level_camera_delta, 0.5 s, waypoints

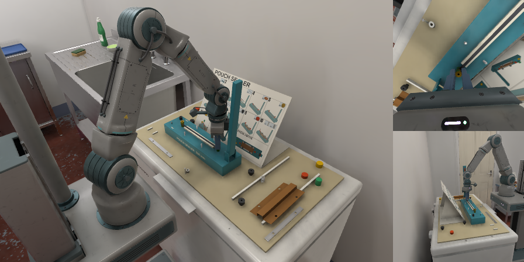R 42 669 835, 0 100 0, 8 0 100, 15. Base. Camera 764, -4 58 81, 100 6 0

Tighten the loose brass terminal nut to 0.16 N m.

R501500499500619500493 B500500500
